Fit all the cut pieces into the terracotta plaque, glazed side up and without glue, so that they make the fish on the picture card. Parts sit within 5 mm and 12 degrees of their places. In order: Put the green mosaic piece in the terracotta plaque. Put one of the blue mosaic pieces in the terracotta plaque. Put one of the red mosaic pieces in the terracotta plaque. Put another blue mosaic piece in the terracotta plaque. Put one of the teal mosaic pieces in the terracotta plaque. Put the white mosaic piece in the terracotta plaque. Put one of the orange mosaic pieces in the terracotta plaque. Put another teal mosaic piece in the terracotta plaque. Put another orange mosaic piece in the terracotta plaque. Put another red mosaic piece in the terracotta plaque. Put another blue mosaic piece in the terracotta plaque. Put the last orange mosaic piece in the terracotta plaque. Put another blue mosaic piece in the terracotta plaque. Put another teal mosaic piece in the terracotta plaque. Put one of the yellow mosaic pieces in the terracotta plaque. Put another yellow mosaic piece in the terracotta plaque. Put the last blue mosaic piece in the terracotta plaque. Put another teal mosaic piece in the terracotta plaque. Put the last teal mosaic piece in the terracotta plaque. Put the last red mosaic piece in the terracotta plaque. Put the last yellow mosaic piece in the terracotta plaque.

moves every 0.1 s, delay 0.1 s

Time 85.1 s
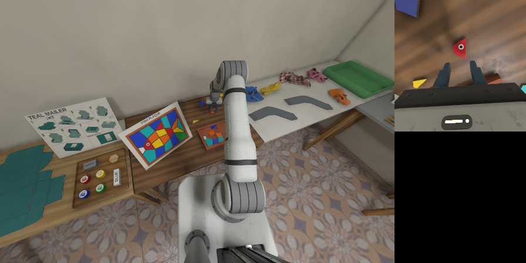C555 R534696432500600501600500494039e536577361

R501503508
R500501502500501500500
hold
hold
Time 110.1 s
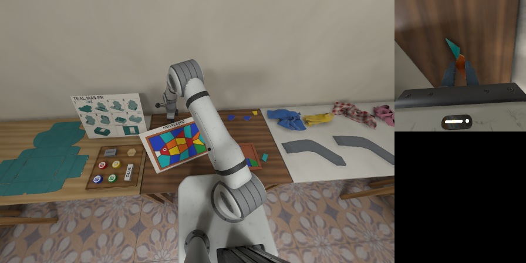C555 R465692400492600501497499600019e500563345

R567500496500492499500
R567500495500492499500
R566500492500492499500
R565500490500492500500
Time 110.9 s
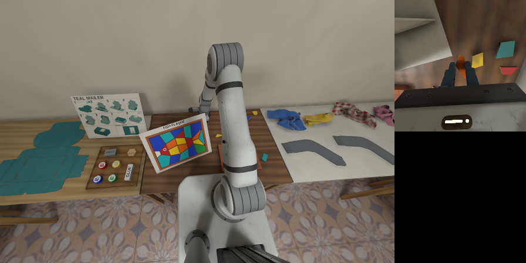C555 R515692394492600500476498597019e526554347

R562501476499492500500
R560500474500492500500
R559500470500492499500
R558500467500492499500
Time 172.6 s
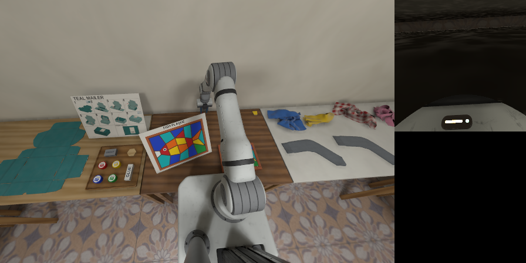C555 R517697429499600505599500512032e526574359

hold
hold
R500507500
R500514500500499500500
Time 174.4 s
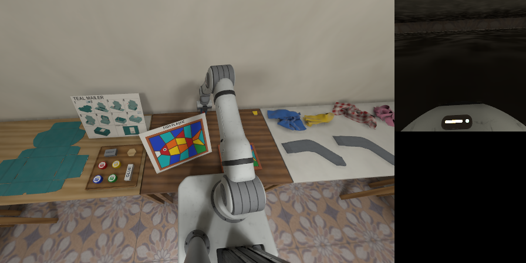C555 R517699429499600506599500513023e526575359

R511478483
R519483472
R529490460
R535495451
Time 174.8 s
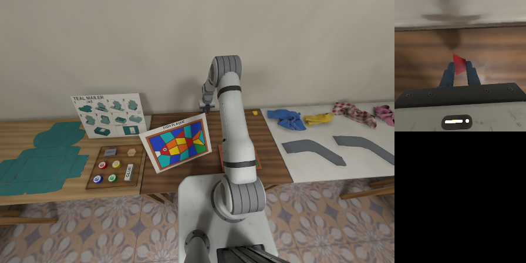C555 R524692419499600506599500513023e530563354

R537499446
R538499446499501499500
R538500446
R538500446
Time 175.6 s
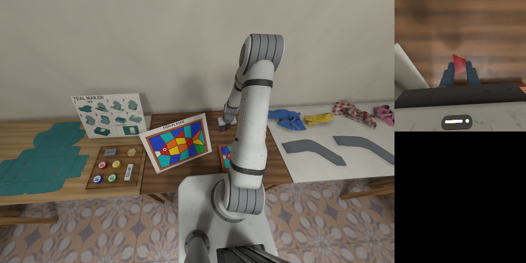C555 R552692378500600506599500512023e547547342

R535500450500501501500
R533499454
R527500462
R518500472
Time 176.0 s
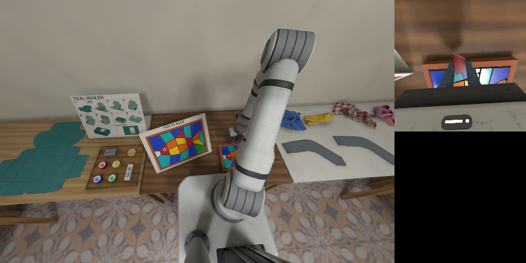C555 R568691357499600506599500511023e561542334

R512501480
R511501483
R511501484
R511500484
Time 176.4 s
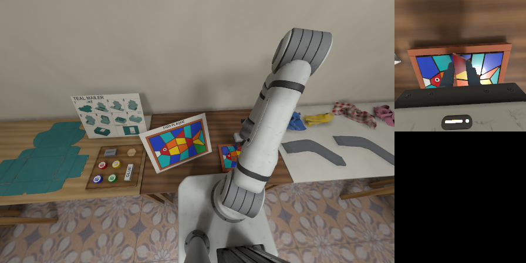C555 R573692350499600505599500511023e566541332

R510500484
R509501487501500501500
R508503489e512502496
R506504490501500500500
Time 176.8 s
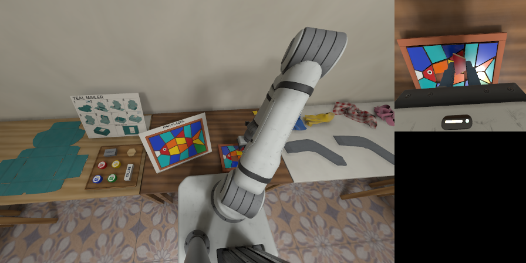C555 R576690345498600505599501511023e570539328

R508505490
R509510489
R508504490e511503497
R505502490
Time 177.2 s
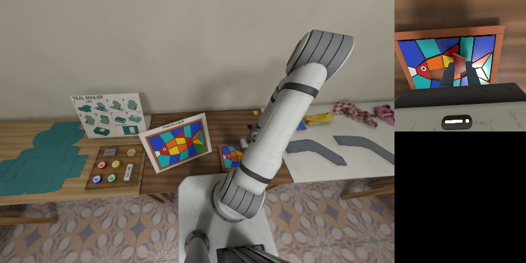C555 R579691341499600505599501511023e573540327

R508503491500500500500
R510508490
R507503491
hold
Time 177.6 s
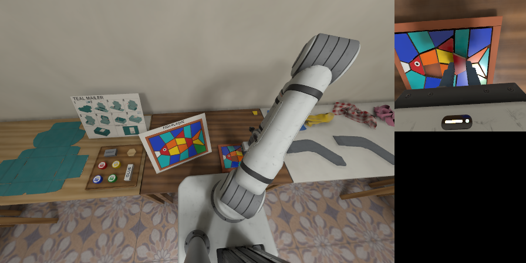C555 R582694337498600505599502511023e578543327

R501500499500500500500
hold
hold
hold
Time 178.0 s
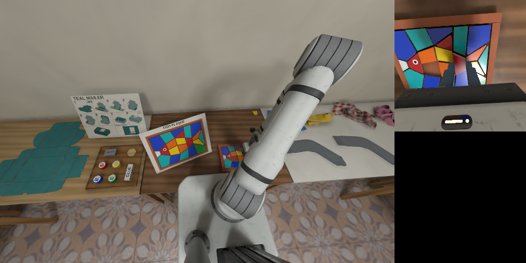C555 R582694337498600505599502511023e579543327

hold
R500501500
R500503498500500501500
R500505498499500501500
R500506498
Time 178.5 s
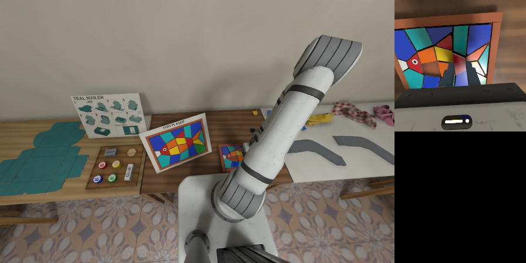C555 R582695336497600505599502511023e579543327

R499506499499500501500
R499506500
R500506500
R500506500499500501510
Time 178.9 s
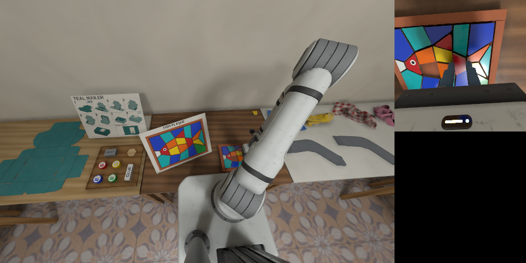C555 R582698336496600504599504511023e581546329

R500503500499500500506
R501501500500500500500
R500500500
hold
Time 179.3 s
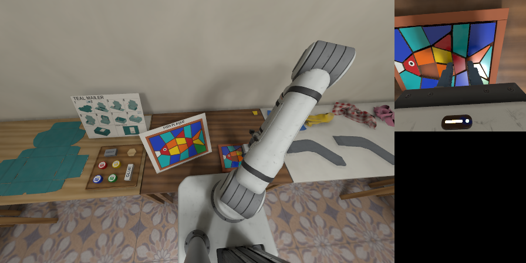C555 R582699336496600503599504511029e581547330

hold
hold
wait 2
R500494500
R500488500500500500519
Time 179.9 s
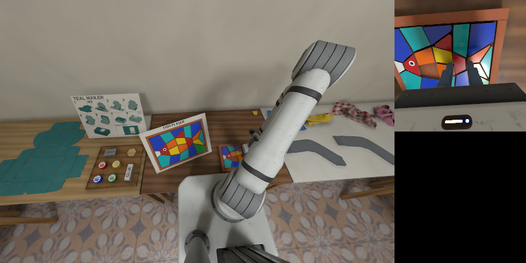C555 R582698336496600503599504511029e581546329

R500487502500499501500
R500490503500498501500e496492494
R503494506499497501500e495495493
R504495508499496500500
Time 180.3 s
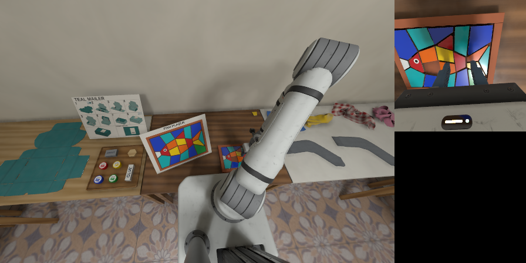C555 R582696337495600503599504512046e580544328

R506492513500494499500
R510496519500491499500
R512500523500489499500
R515500534500484500500
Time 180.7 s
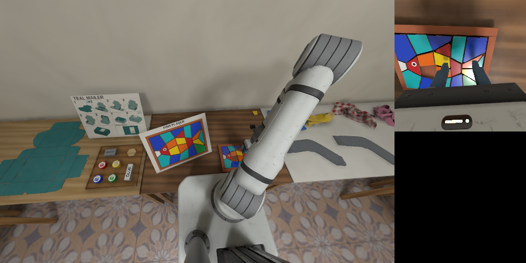C555 R585693343496600504598503522048e578543327

R521500549500477499500
R527500560501472499500
R528500564501471499500
R528500564502471499500
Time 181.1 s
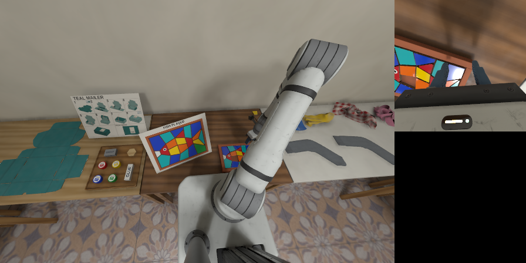C555 R595693366496600503583502556048e579549333

R527500563502471499500
R527500563502471499500
R527500564502471499500
R527500564501471495500
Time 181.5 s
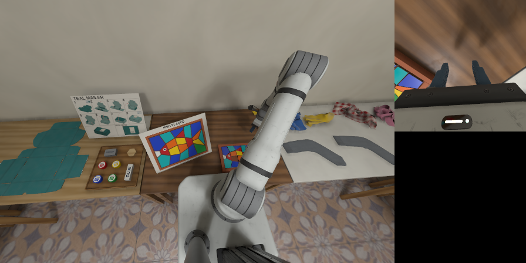C555 R606693392496600503554500584048e581560342

R528500563501471491500
R528500563500471487500
R527500563499471485500
R524504557498475486500
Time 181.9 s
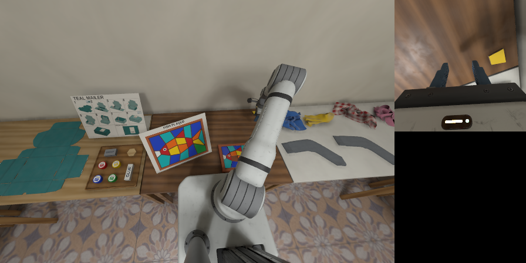C555 R616693414508600502520496598048e580571349

R520509548497479489500
R515511534498485493500
R510509522499490497500
R505505511500495499500
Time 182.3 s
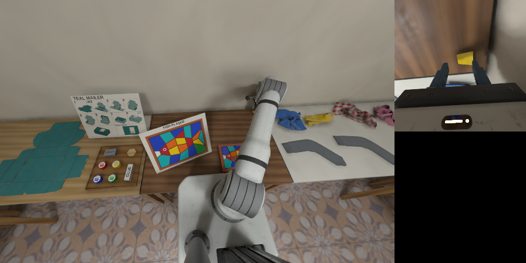C555 R623696432520598502493500600048e578590357

hold
hold
hold
hold
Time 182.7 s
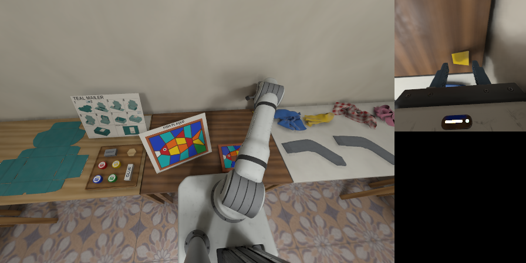C555 R624697434520598502490500600048e579594358

R500507500
R500513500
R500517500
R500515501
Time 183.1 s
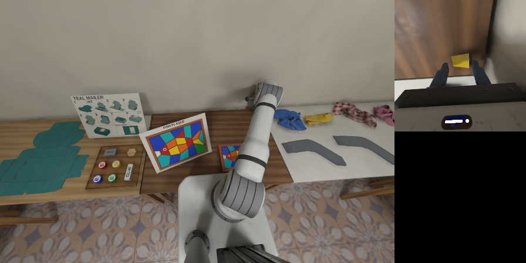C555 R624700434520598502490500600048e579596358

R500510500
R500505500501500500485
hold
R501500500500500500500
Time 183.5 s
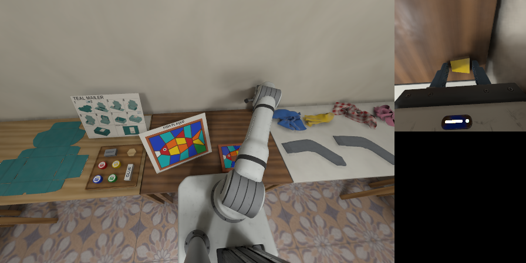C555 R624704434520598503490499600048e579600359

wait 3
R500500500500500500496
hold
hold
R500492500
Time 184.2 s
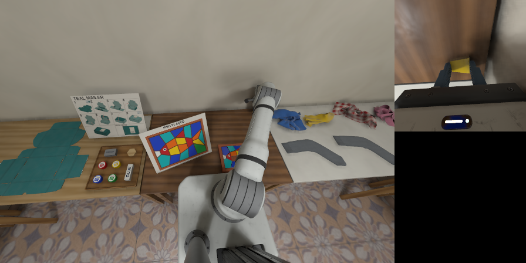C555 R624704434520598503490499600037e579600359

R500483499
R498475497
R496474493
R490477482500502500500
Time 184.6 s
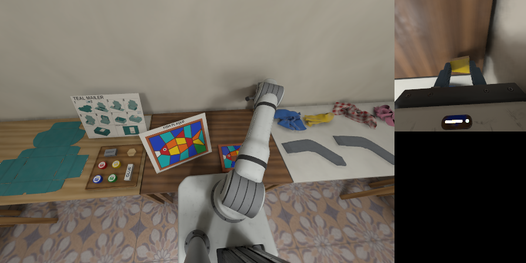C555 R623696433520598503490499600037e578592357

R483483470500504500500
R474490455500510501500
R468496446500516502500
R465499441500523503500
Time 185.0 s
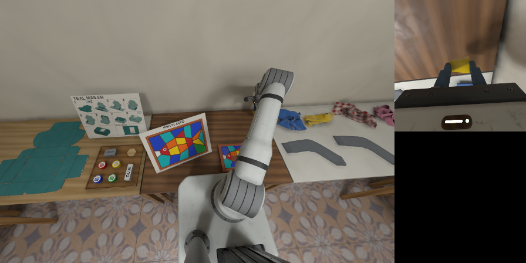C555 R616692420520598502500498600037e576577354

R465500440500528504500
R465500440500532503500
R465500440500535503500
R465500440500537502500
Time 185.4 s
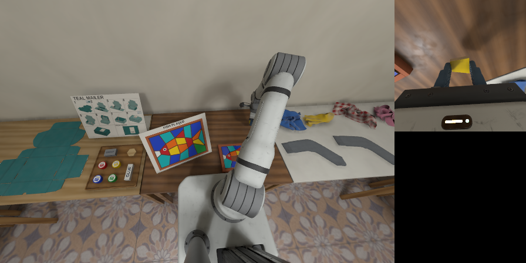C555 R600692393514599495544498590037e571558345

R465500440499539502500
R465500441498539501500
R465500441497538500500
R466500440497535500500
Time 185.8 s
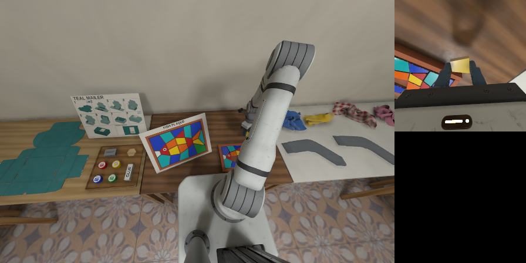C555 R588692372509599489580499560037e568551341

R466500440497532500500
R465500440497527499500
R466501442497522499500
R470504449498515499500
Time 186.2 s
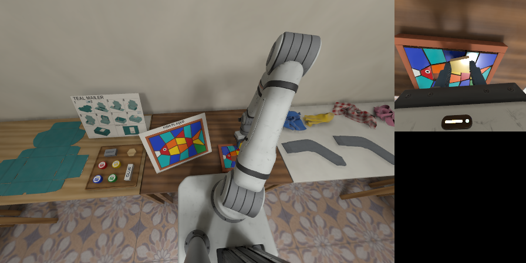C555 R574692347504598483598500522037e564544336

R477508459499509500500
R484508472499504500500
R490506483
R495503492
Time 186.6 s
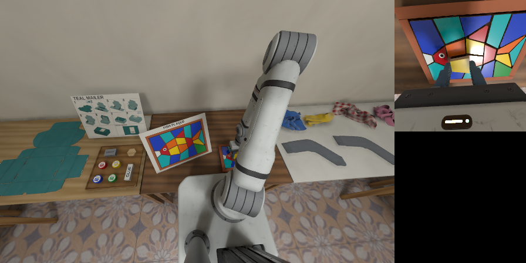C555 R565695332503598481599499510037e561544336

hold
hold
hold
R501501501
R501502501
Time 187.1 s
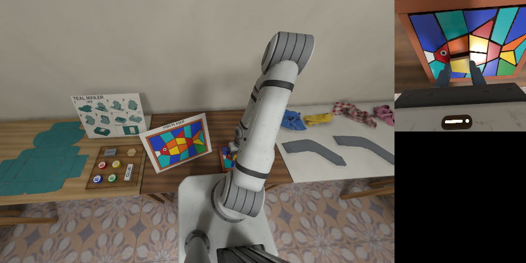C555 R564695331502598481599500511037e561545337

R500504502
R500505501
R500506500
R500506499
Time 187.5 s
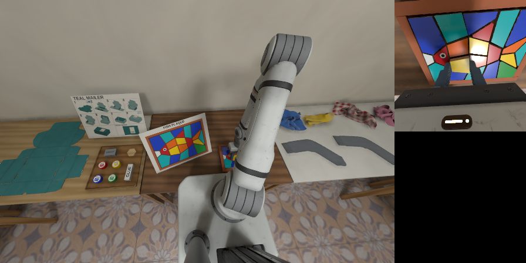C555 R564697332502598481599500511037e561546338

R500504500500500500510
R500502500500500500506
hold
R500500500
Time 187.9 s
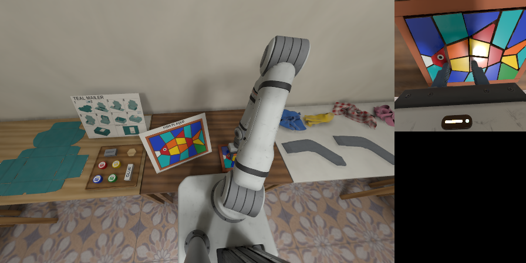C555 R564698332502598481599500511047e562548340

hold
hold
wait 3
R501494501
R502486502500500500540
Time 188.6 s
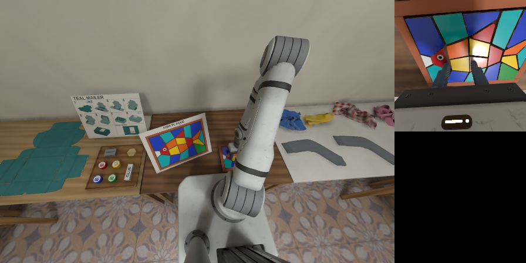C555 R564698332502598481599500511043e562547339

R505476505501500500540
R508469509503500501540
R513455515507500501540
R516445518509500501540
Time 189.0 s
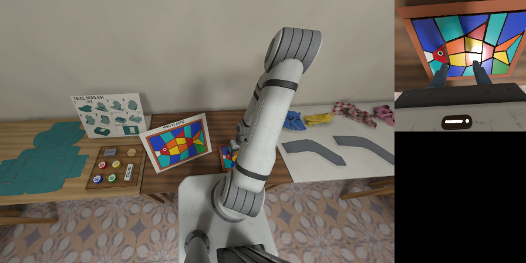C555 R566690334502598483599500511055e561540332

R517448520511500501540
R517460521511500502536
R516477519508500501500
R512490514504500500500
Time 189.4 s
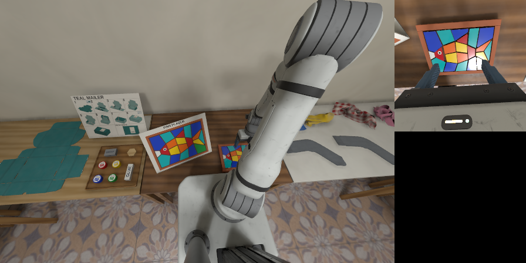C555 R573670342501600497599500511091e558525312

R506497507502500500500
hold
hold
hold
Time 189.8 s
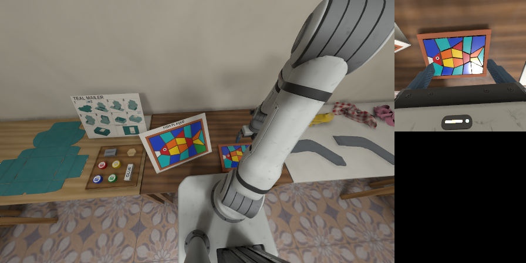C555 R576667345500600501599500510109e559524309

hold
hold
hold
hold
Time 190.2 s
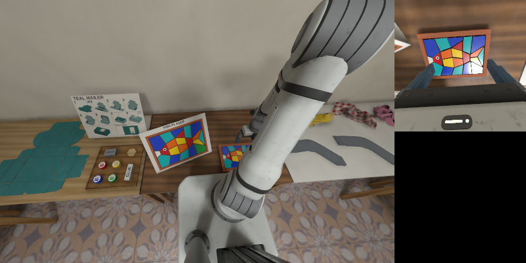C555 R576667345500600501599500510109e559524309

hold
hold
hold
hold
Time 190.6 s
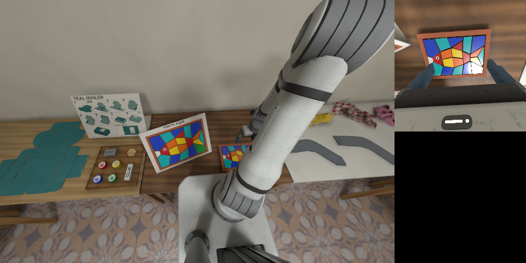C555 R576667345500600501599500510109e559524309

hold
hold
hold
hold
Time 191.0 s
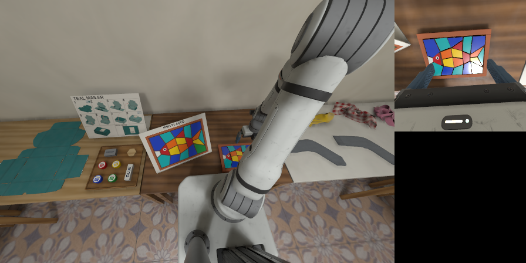C555 R576667345500600501599500510109e559524309

done
